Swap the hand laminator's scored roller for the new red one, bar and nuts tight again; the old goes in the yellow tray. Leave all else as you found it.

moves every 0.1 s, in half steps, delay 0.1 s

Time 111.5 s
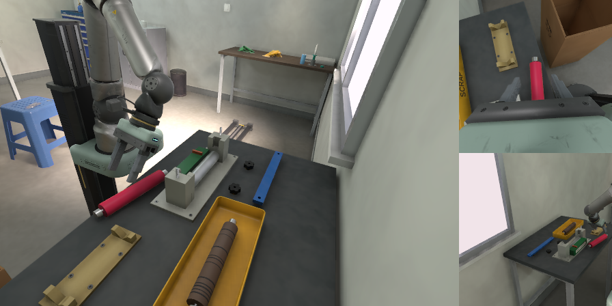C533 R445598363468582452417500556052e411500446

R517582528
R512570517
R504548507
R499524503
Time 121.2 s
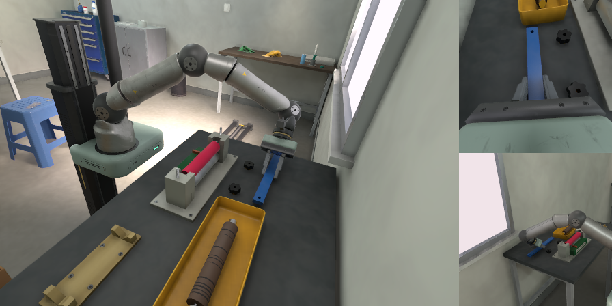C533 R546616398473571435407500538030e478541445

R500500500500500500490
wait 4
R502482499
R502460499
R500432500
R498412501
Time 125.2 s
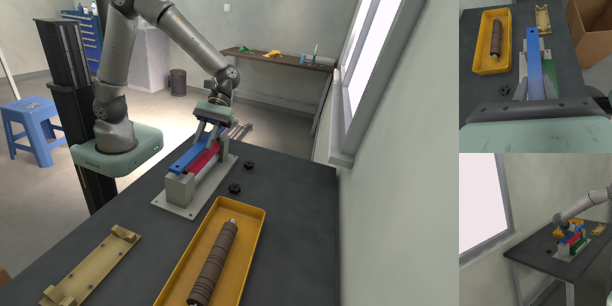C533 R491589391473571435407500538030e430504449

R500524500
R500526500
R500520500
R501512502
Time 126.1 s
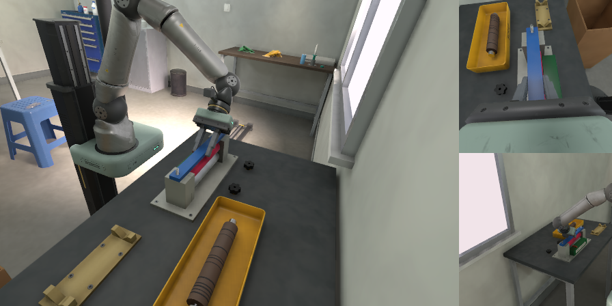C533 R491595391473571435407500538030e433505448

hold
hold
R500486500
R502460499500498500500
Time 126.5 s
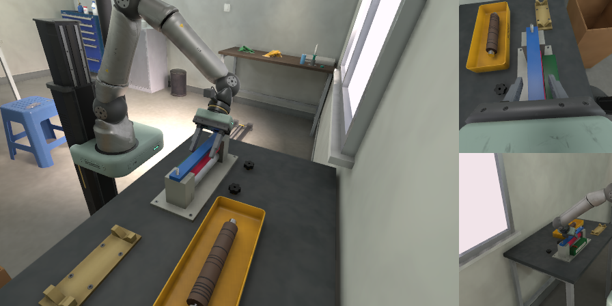C533 R491595391473571435407500538054e433505448

R510450505506492500500
R525458511513482502500
R534472514518474505500
R537486518520472504500
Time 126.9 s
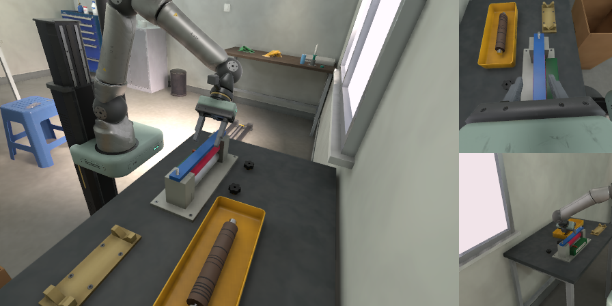C533 R496585393480576438403496526054e428503449

R537494518520472504500
R537498518520472504500
R537498518520472504500
R538498519522472503500
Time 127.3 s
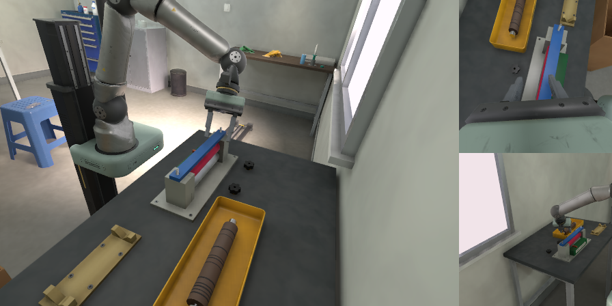C533 R504584397490585448401490503054e428503448

R536498520522474503500
R535496518520474504500
R535496518520472504500
R535498518520472504500
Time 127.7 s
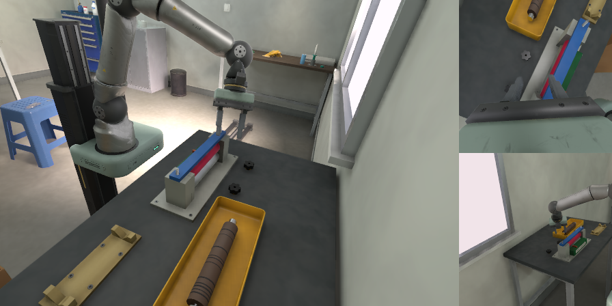C533 R512584401497592461403488481054e430504446

R536496520522472503500
R534496521523472505500
R534496521520472504500
R534498521520472504500
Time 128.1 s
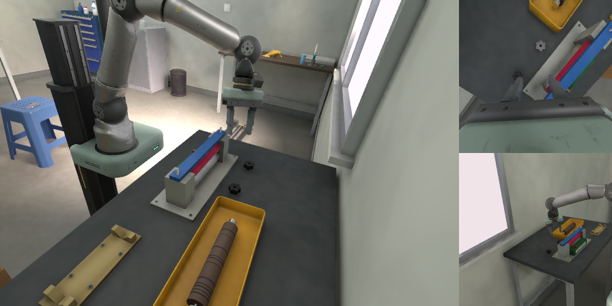C533 R520583406501597476409490459054e434506442

R534502521522472503500
R533508519522474503500
R531520519520474504500
R531540519518474505500
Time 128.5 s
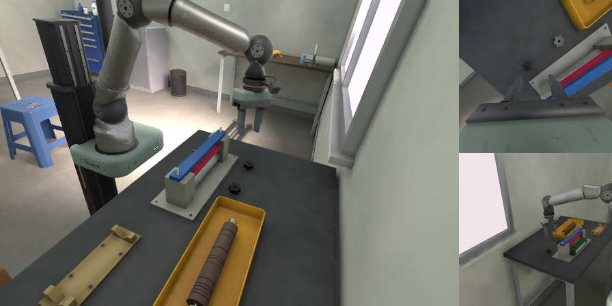C533 R526584409501600490419495442054e439509438

R526564515516480503500
R513586506509490501500
R503588503502496499500
R501572502
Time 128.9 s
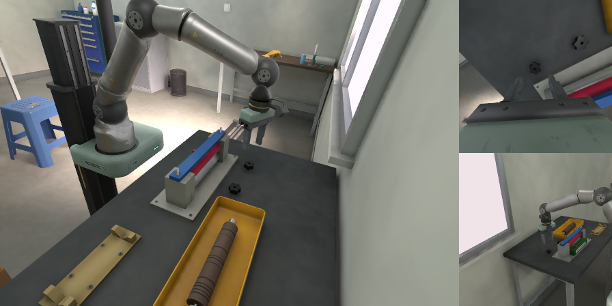C533 R531601412500600500427500432054e447515432

R500546500500500500500
R500520500
hold
hold
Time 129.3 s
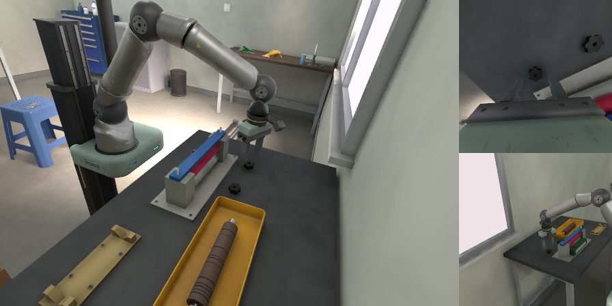C533 R531608412500600500427500432054e449516431

R500520500500498500496
R500542500
R500548500500498500500
R500538500
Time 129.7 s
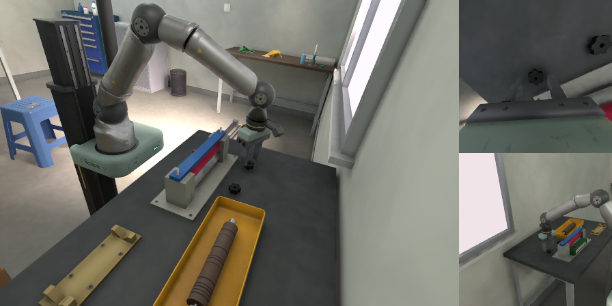C533 R531614412500600500428500431050e450517430

R500522500
hold
hold
R500500500500500500460
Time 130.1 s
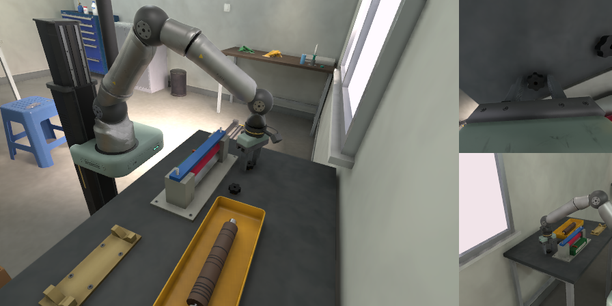C533 R531618412500600500428500431050e452519430

R500500500500500500460
R500500500500500500460
R500500500500500500490
R499500498500500500490
R499500498500500500490
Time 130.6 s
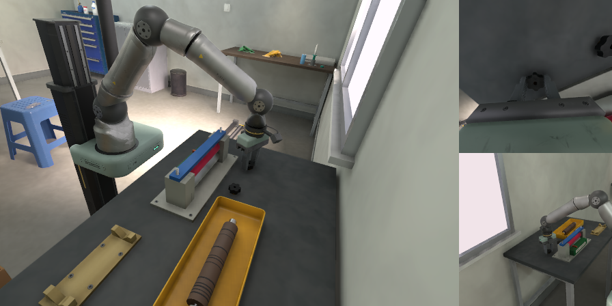C533 R531618412500600500428500431035e452519430

R500500500
hold
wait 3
R500480500
R500456500
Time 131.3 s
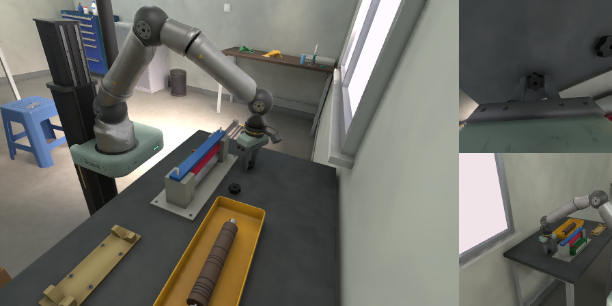C533 R531616412500600500428500431035e451518430

R500432500
R500416500
R500406500
R496406501
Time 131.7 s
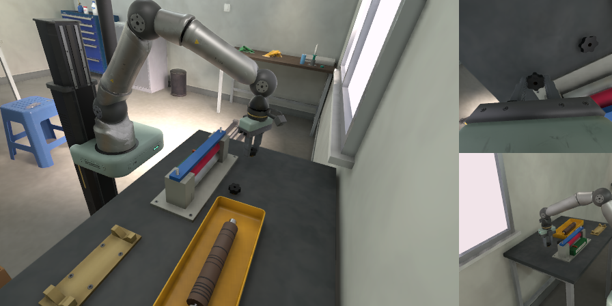C533 R531598412500600500428500430035e446514432

R480412509
R459424517
R437450526
R421476534500502500500
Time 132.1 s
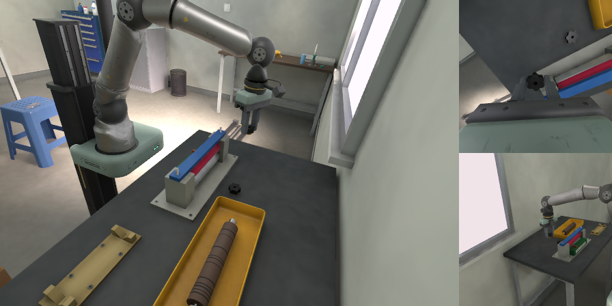C533 R522582416500600500428500431035e436508437

R413490536
R418500532
R443516525
R467526515501502502500
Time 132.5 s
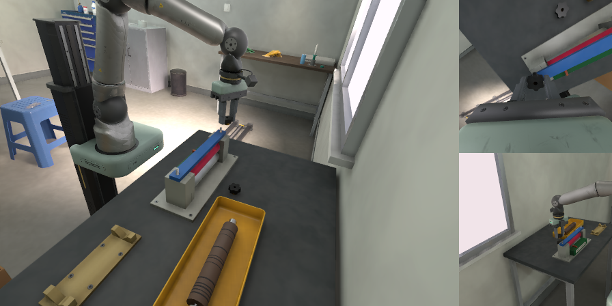C533 R506583423501600499427500431035e421501446

R487520504
R496506501
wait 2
R500502500
R500504500
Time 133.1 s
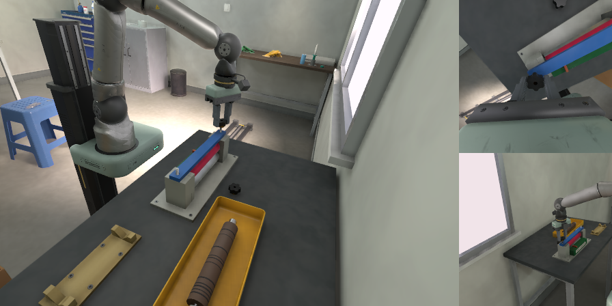C533 R504585424500600500427500432035e420501446

R500506500
R500506500
R500508500
R500508500
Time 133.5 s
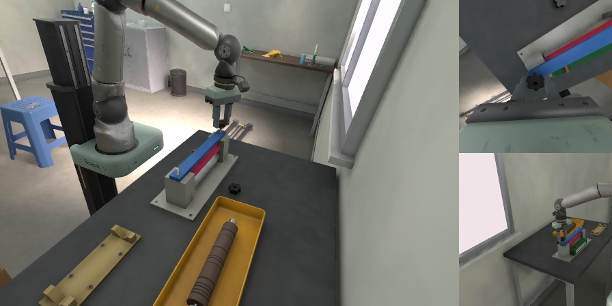C533 R504586424500600500427500432035e420501446

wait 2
R500500500
hold
R500502500
R500508500
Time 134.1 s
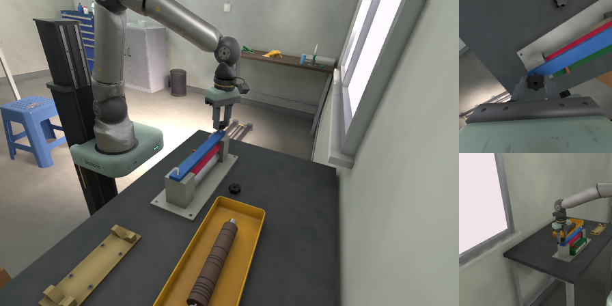C533 R504588424500600500427500432035e421501446

R500512500500506500500
R500510500500534500500
R500504500502566499500
R500502500500590500500
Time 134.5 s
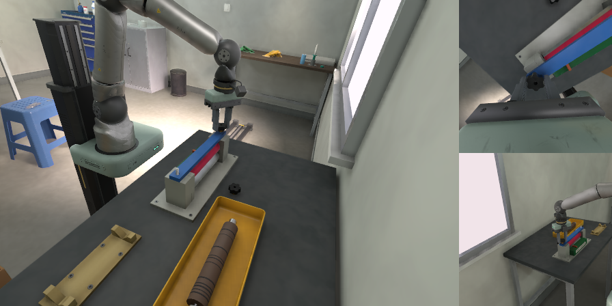C533 R504589424500600500412500453035e421501446

R500502500500606500500
R500502500502610499500
R500502500500610500500
R500502500500610500500
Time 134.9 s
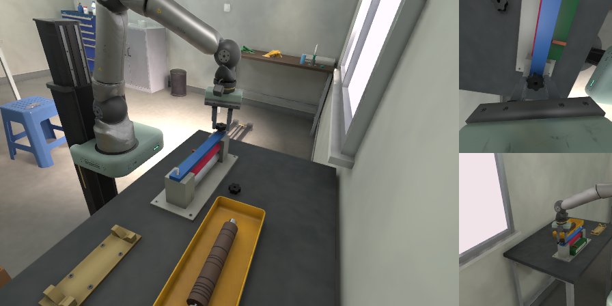C533 R504589424500600500405500531035e422501447

R500502500499612498500
R500502500499612498500
R500502500500610500500
R500502500500610500500
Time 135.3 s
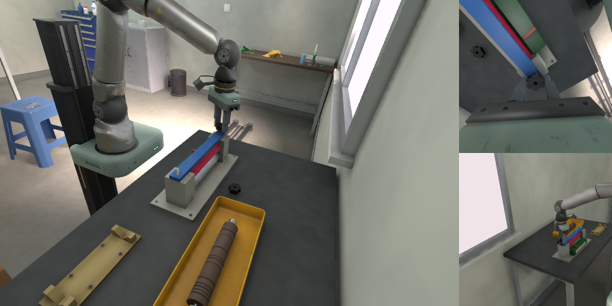C533 R504589424500600500460500592035e422501448

R500502500499610498500
R500502500500610500500
R500502500500610500500
R500502500500610500500
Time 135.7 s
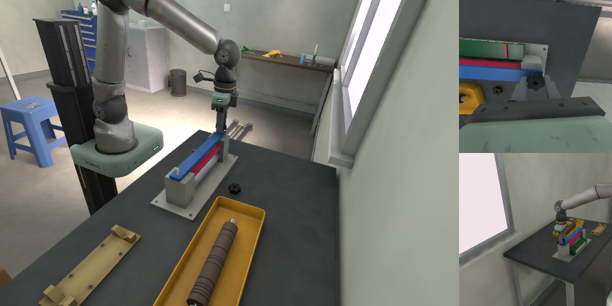C533 R504589424500600500542500591035e422501449

R500502500500610500500
R500502500500610500500
R500502500500608500500
R500502500500610500500
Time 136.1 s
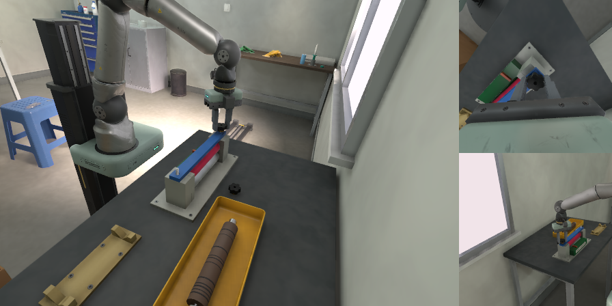C533 R504589424500600500592500539035e422501449

R500502500500610500500
R500502500500610500500
R500502500500610500500
R500502500500610500500
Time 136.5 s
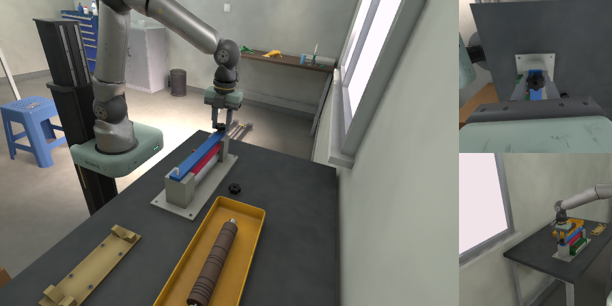C533 R504589424500600500591500458035e423501450

R500502500500606500500
R500502500500598500500
R500502500500582500500
R500502500500548500500
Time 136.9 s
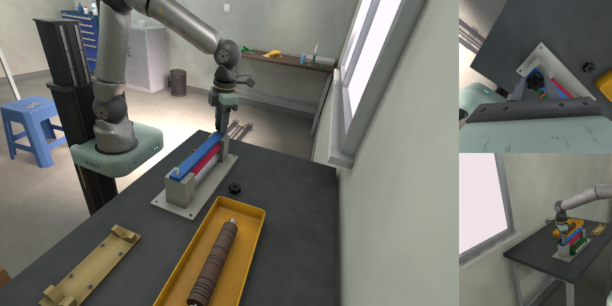C533 R504589424500600500530500405035e423501451

R500502500500516500500
hold
hold
R500502500500500500512
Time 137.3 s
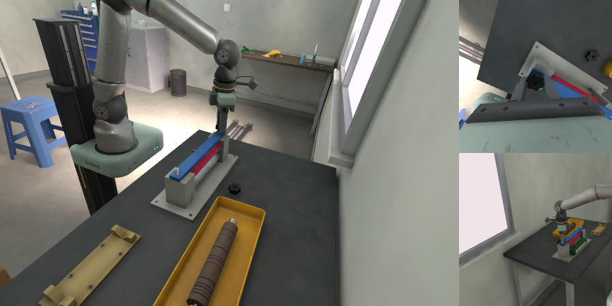C533 R504589424500600500523500403035e423501451

hold
hold
hold
R500500500500480500500
R500500500500448500500
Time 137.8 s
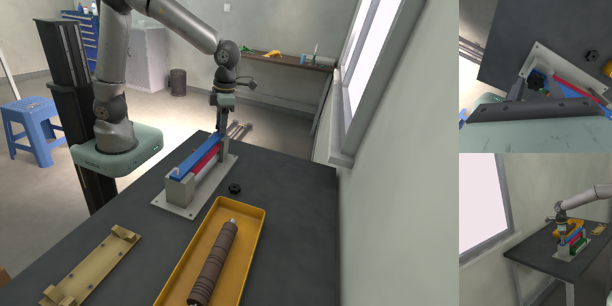C533 R504590424500600500522500403047e423501451

R500500500500420500500
R500498500500400500500
R500498500500392500500
R500500500500392500500
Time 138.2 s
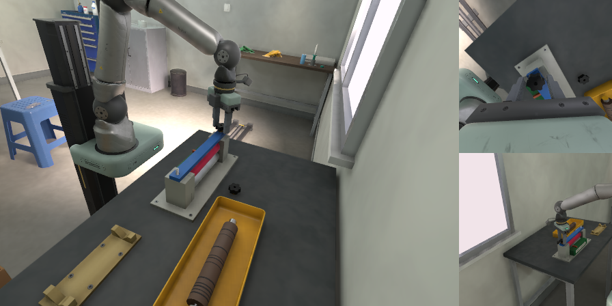C533 R504590424500600500571500430047e423501451

R500500500500392500500
R500500500500390500500
R500500500500390500500
R500500500500390500500
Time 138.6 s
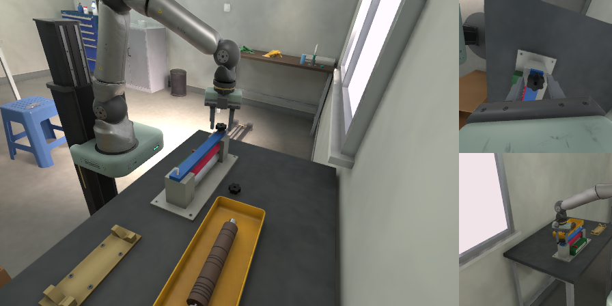C533 R504589424500600500599500516047e422501450

R500498500500390500500
R500498500500390500500
R500500500498392501500
R500500500498392501500
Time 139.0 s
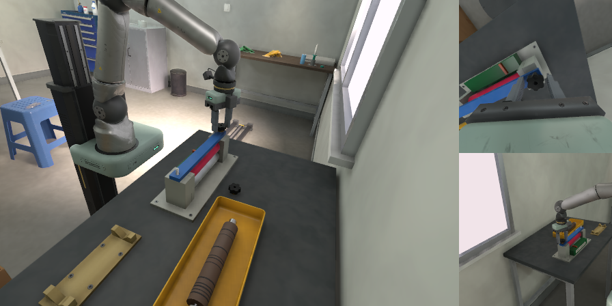C533 R504589424500600500554500584047e422501449

R500500500500390500500
R500500500500390500500
R500500500500392500500
R500500500500390500500
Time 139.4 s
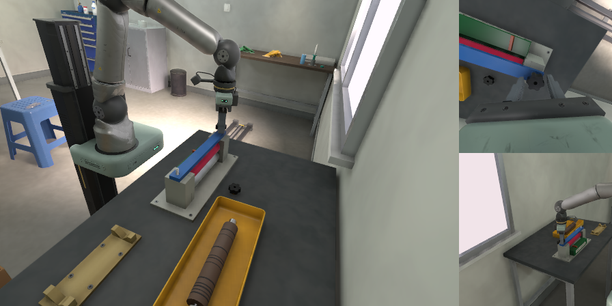C533 R504589424501600500484500599047e422501448

R500500500498390501500
R500500500498390501500
R500500500500392500500
R500500500500392500500
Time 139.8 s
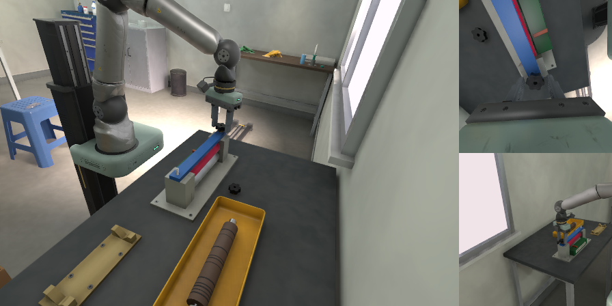C533 R504589424500600500416500554047e422501447

R500500500500390500500
R500500500500390500500
R500500500500398500500
R500500500500408500500
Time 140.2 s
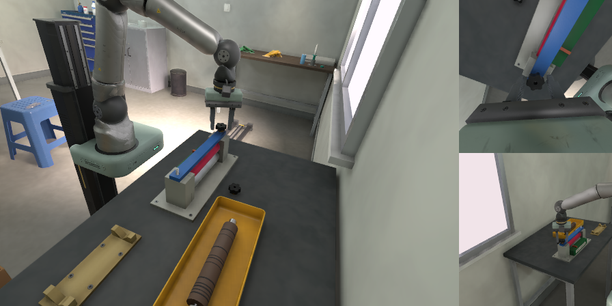C533 R504589424500600500406500465047e421501446

R500500500500434500500
R500500500500470500500
hold
hold
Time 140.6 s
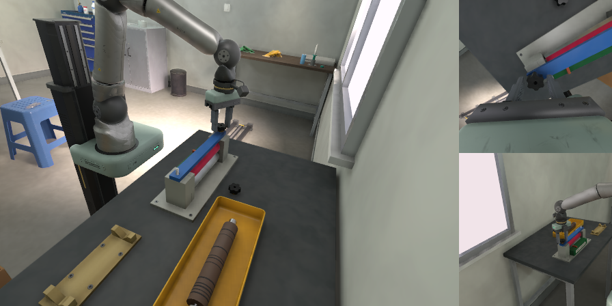C533 R504589424500600500427500431047e421501446

R500500500500500500460
R500500500500500500460
R500500500500500500464
hold
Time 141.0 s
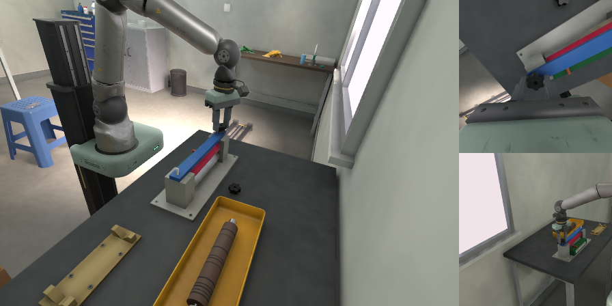C533 R504589424500600500427500431035e421501446

R500500500500520500500
R500500500500552500500
R500500500500580500500
R500500500500598500500
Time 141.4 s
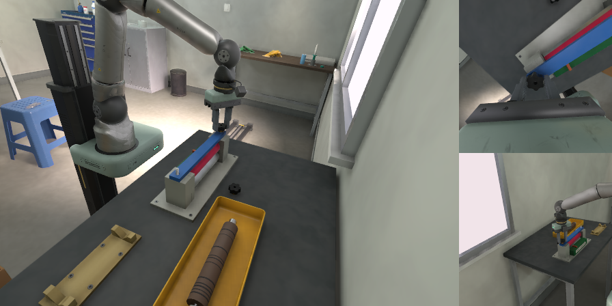C533 R504589424500600500412500453035e421501446

R500500500500608500500
R500500500500610500500
R500500500500610500500
R500500500500610500500
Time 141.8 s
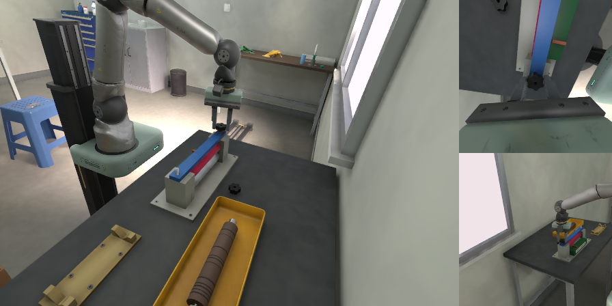C533 R504589424500600500405500532035e422501447

R500500500500610500500
R500500500500610500500
R500500500500608500500
R500500500500608500500
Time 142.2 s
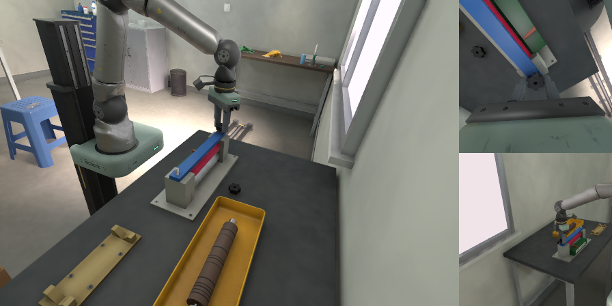C533 R504589424500600500460500592035e422501448

R500500500500610500500
R500500500500610500500
R498500501500610500500
R498500501500610500500
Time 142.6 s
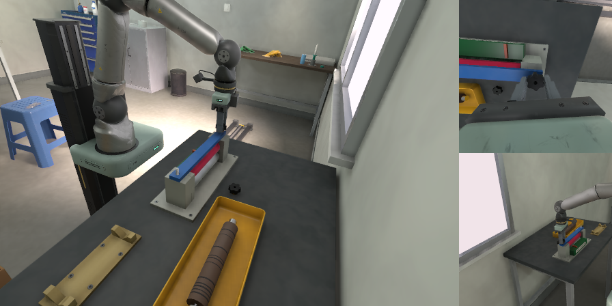C533 R504589424500600500542500591035e422501449

R498500501500610500500
R500500500500610500500
R500500500500610500500
R501500502500608500500
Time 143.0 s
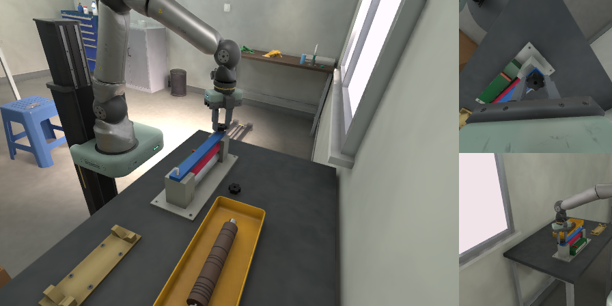C533 R504589424500600500592500539035e423501449

R501500502500608500500
R501500502500610500500
R501500502500610500500
R501500502499610498500
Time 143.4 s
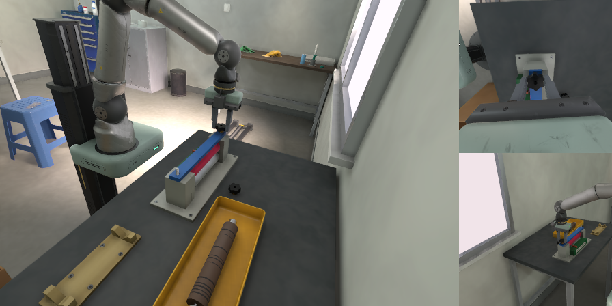C533 R504589424500600500586500449035e423501451

R501500502500604500500
R500500500500592500500
R500500500499566498500
R500500500500530500500
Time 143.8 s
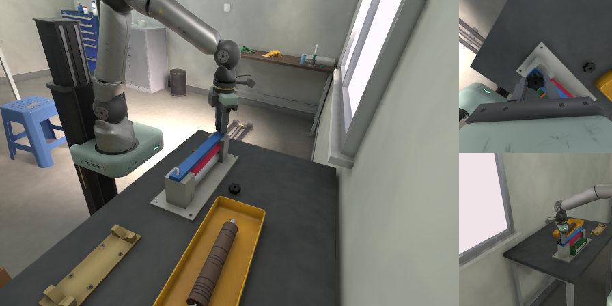C533 R504589424500600500530500405035e423501451

hold
hold
R500500500500500500512
hold
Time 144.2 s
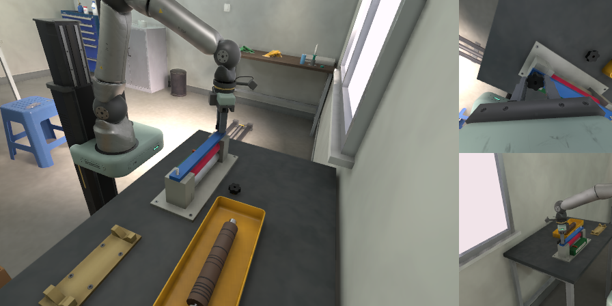C533 R504589424500600500523500403035e423501451

hold
hold
R500500500500494500500
R500500500500466500500
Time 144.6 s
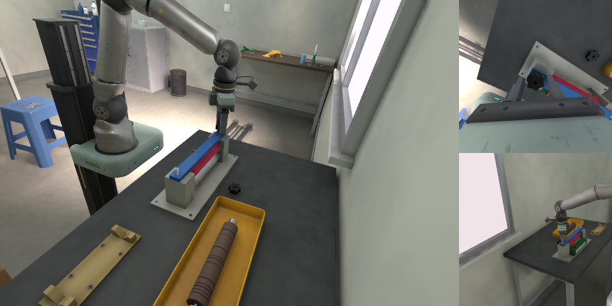C533 R504589424500600500523500403047e423501451

R500500500500432500500
R500500500500408500500
R500500500500396500500
R500500500500392500500
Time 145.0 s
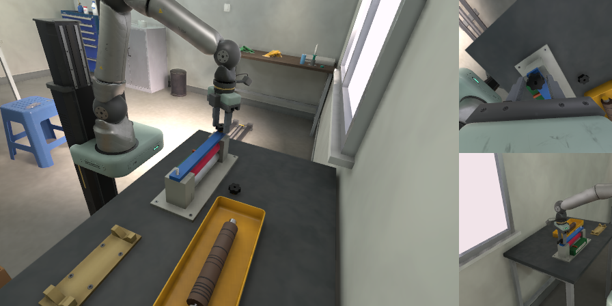C533 R504589424500600500578500437047e423501451

R500500500500392500500
R500500500500390500500
R500500500500390500500
R500500500500390500500
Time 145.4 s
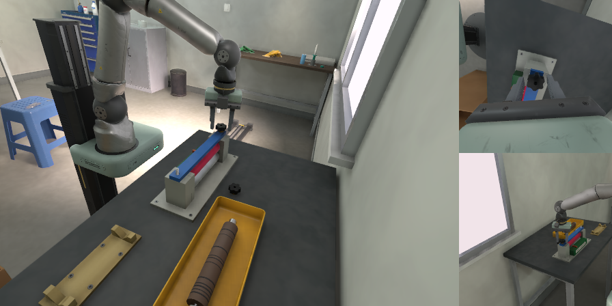C533 R504589424500600500599500516047e423501450

R500500500500390500500
R500500500500392500500
R500500500500392500500
R500500500500390500500
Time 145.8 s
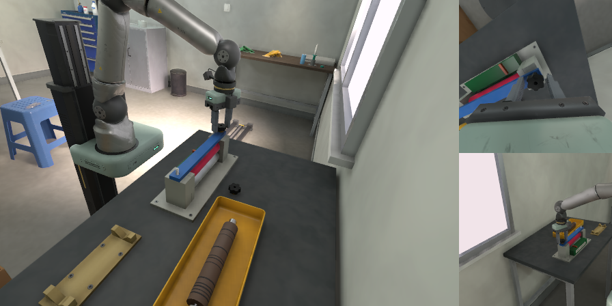C533 R504589424500600500555500584047e422501449

R500500500500390500500
R500500500500392500500
R500500500500392500500
R500500500498390501500
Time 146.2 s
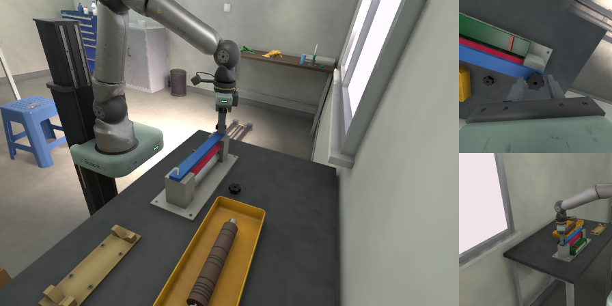C533 R504589424500600500485500599047e422501448

R500500500498390501500
R500500500500390500500
R500500500500390500500
R500500500500392500500
